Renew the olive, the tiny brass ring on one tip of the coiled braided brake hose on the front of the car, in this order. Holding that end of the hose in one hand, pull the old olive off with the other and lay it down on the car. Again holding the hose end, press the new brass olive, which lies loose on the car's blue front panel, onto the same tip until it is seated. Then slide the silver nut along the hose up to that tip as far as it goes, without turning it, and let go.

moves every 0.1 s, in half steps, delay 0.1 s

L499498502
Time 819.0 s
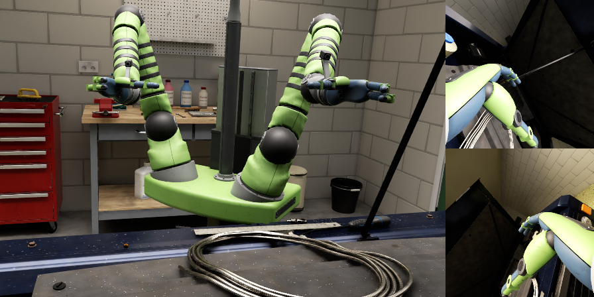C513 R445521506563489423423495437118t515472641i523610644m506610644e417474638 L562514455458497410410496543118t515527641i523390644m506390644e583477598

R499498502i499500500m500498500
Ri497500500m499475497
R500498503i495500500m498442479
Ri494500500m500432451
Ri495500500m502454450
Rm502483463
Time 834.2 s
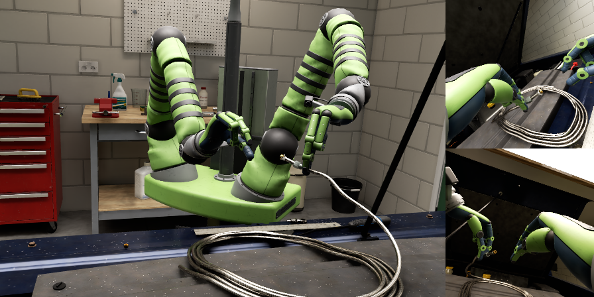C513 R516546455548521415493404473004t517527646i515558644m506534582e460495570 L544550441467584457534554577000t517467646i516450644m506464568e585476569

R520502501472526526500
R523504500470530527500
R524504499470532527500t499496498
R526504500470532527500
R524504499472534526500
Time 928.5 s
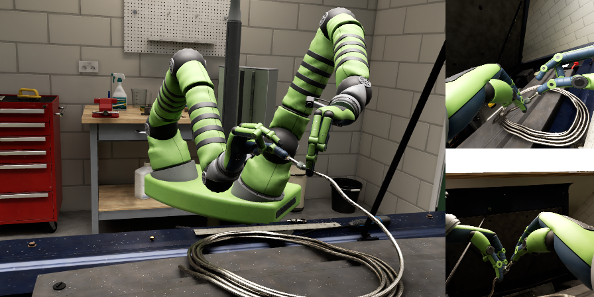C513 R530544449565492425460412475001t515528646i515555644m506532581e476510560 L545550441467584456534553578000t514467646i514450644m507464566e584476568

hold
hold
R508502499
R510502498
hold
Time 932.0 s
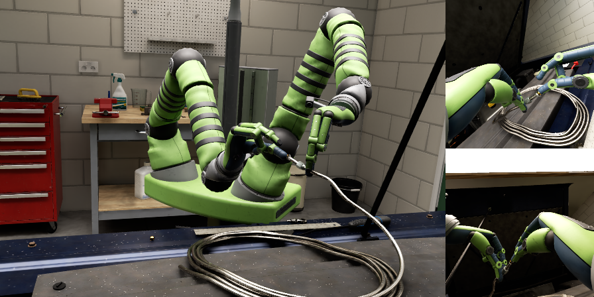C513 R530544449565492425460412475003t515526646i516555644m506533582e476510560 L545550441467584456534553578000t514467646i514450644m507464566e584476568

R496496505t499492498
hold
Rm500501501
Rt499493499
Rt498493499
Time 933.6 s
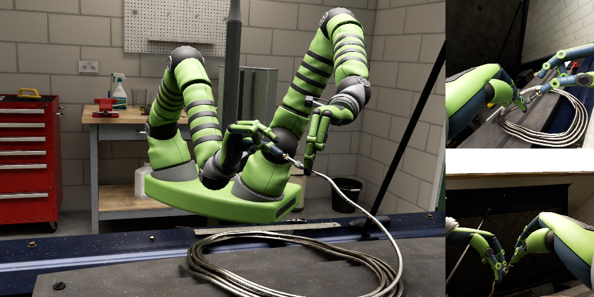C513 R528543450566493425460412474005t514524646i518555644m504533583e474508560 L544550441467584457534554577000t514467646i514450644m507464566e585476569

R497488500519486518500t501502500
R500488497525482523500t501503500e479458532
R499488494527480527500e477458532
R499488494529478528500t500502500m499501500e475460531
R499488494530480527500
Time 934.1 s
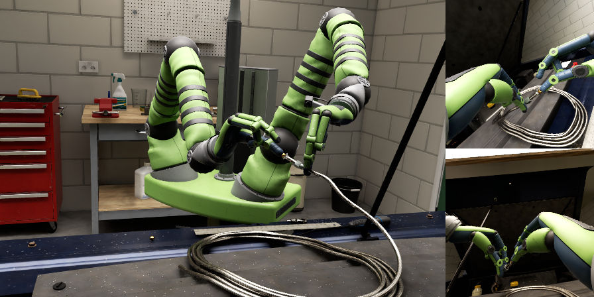C513 R529542450573512433476413458003t515526646i517554644m504534583e470502565 L544550442467584457534554577000t514467646i514450644m507464566e585476569

R499488494528480525500
R498490496524484522500
R497492498517488517500
Ri501500500m499500500
hold
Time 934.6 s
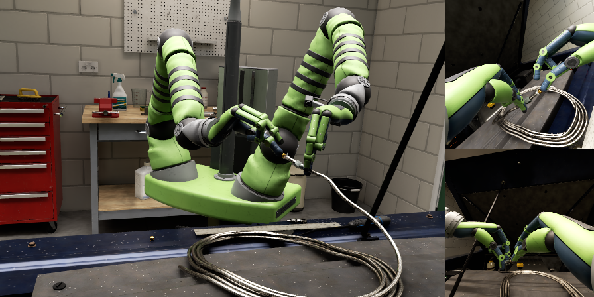C513 R529542449577534446495419442002t515527646i518554644m503534583e465496569 L544550441467584457534554577000t514467646i514450644m507464566e585476569

hold
hold
Rm499500500
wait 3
Ri501500500m499500500
hold
R502498501m499500500
R506500499m499500500
R507502498
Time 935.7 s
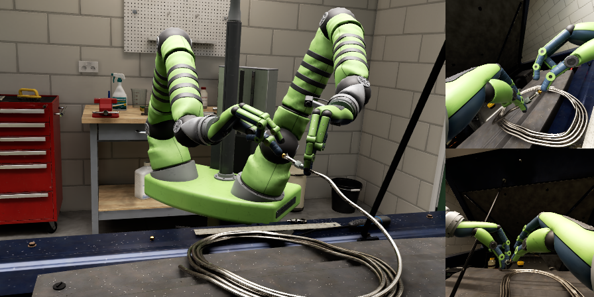C513 R529542449577535447496419441002t515527646i520554644m501534583e465496570 L544550441467584457534554577000t514467646i514450644m507464566e585476569

R508502496m499500500
R508502496
R510502498i501500500m499500500
R511504496
R512504497m499500500
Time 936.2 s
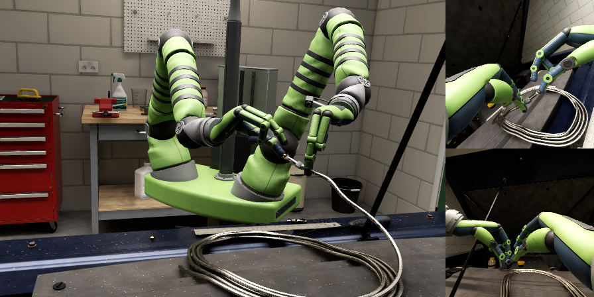C513 R530543448577536447496419441002t515527646i521554644m500534583e465497569 L544550441467584457534553577000t514467646i514450644m507464566e585476568

R511502496m499500500
hold
Rt501501500
hold
Rt501501500
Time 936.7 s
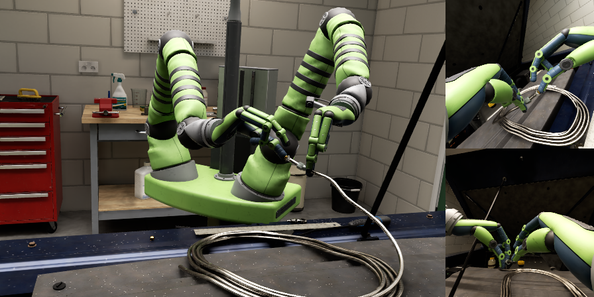C513 R531543447577536447497419441002t514527646i522554644m500534583e466497568 L545550441467584456533553578000t514467646i514450644m507464566e584476568

Rt501501500i501500500
R509502502
R510502500
R513504500
R514504498
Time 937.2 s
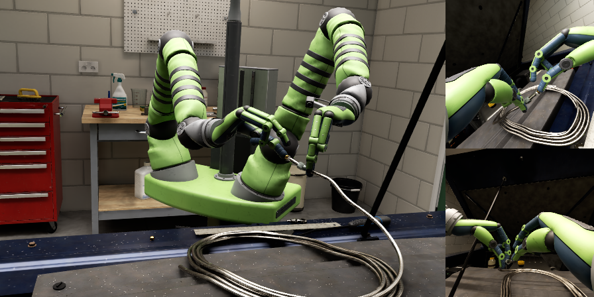C513 R531543447577536447497419441001t515528646i523554644m499534583e466497568 L545550441467584456533553578000t514467646i514450644m507464566e584476568

R516504500
R514504498t500499500
hold
hold
hold
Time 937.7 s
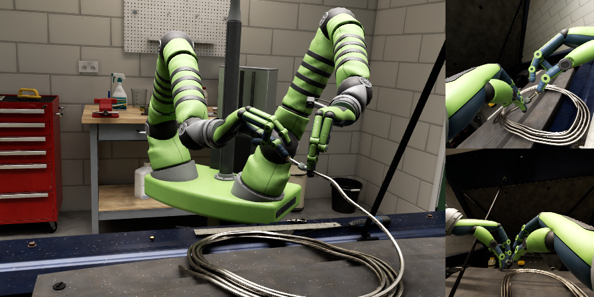C513 R532543446577536447497419441001t515529646i523554644m499534583e466498568 L546551441468584456533553578000t514467646i514450644m507464566e584476568

hold
Rt501498500
R510502503
R506502505
R501498508i499500500
R497496510
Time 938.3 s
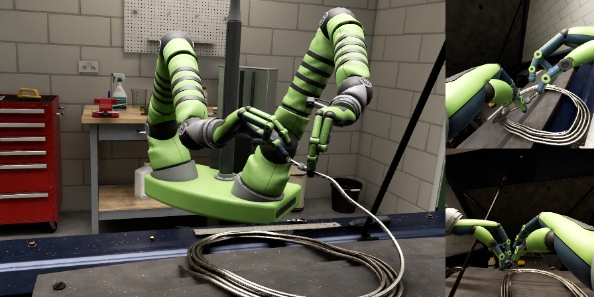C513 R532543446577536447497419441001t515528646i523554644m499534583e466498568 L545551441468584456533553578000t514467646i514450644m507464566e584476568

R493494512t500498500
R490492512
R486492514
R483490515
R482492513
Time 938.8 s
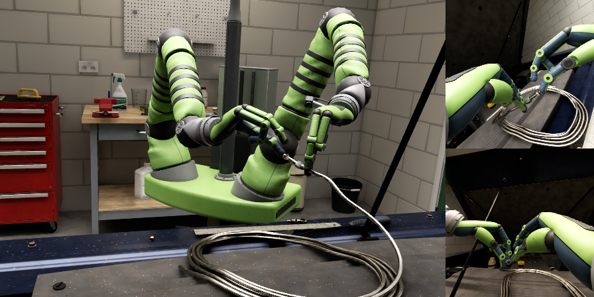C513 R530543448577536447497419441002t515527646i522554644m499534583e465496569 L544550441467584457534554577000t514467646i514450644m507464566e585476569

R487492510t500501500e499494507
Ri501500500
hold
hold
hold
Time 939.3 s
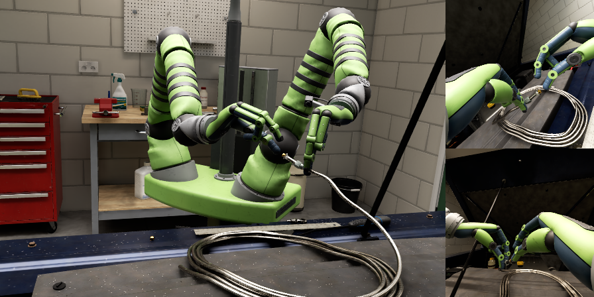C513 R528542450577535447496419441002t515527646i523554644m499534583e464495570 L544550441467584457534554577000t514467646i514450644m507464566e585476569

Ri499500500
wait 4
R500500500
R504502495
R508504493
R509504495
R511504496
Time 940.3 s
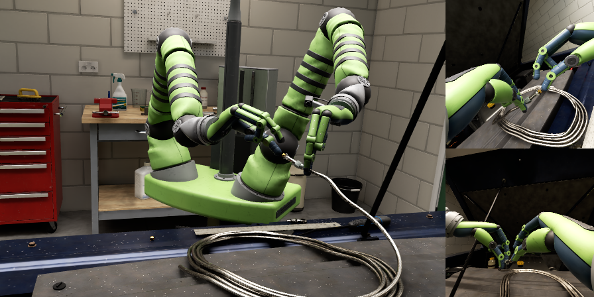C513 R529542449577535447496419441002t515527646i523555644m499534583e464496570 L544550441467584457534554577000t514467646i514450644m507464566e585476569

R512504497
R514506496
R515506497
R515506497
R515506497
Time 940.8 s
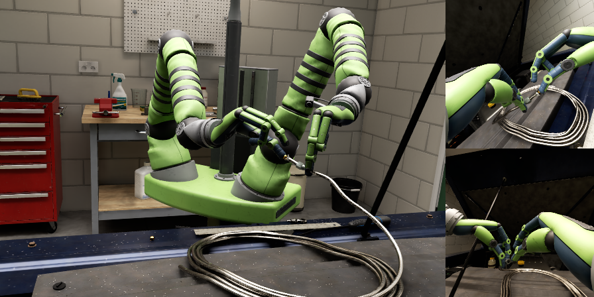C513 R531543447577536447496419441002t515527646i523555644m499534583e466497568 L545550441467584456534553578000t514467646i514450644m507464566e585476568

R514504498
hold
hold
hold
R511504499
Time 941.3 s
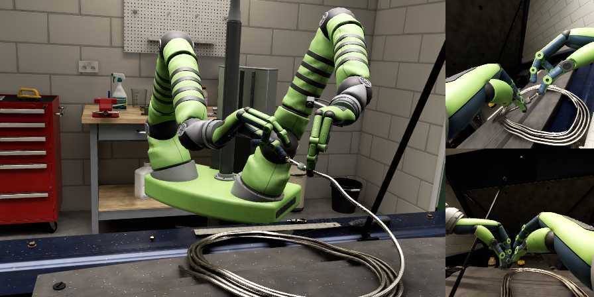C513 R531544447577536447497419441002t515527646i523555644m499534583e466498568 L545551441468584456533553578000t514467646i514450644m507464566e584476568

R513504500
R514504498
R516504500
Rt501501500
R514504498
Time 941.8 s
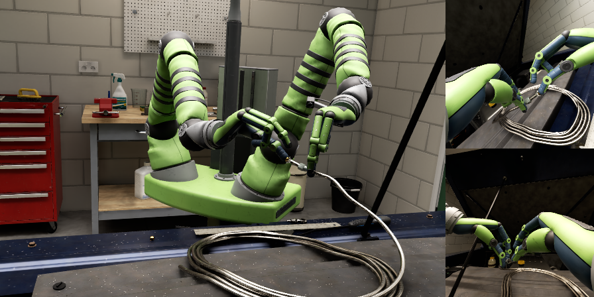C513 R532544447577536447497419441002t514527646i523555644m499534583e466498568 L546551441468584456533553578000t514467646i514450644m507464566e585476568

hold
hold
hold
hold
R507502503
R503500505t502499500
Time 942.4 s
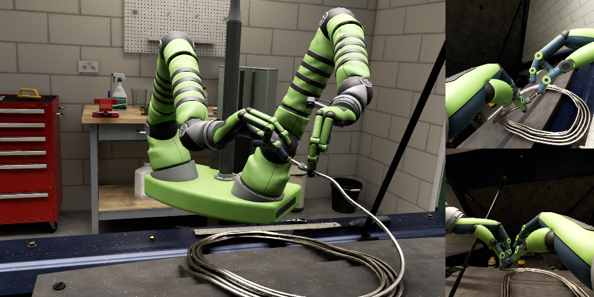C513 R532544446577536447497419441001t514528646i523555644m499534583e467498568 L546551441468584456533553578000t514467646i514450644m507464566e584476568

R497496507
R494494508
R491492508
R488490508t500499500
R487490510
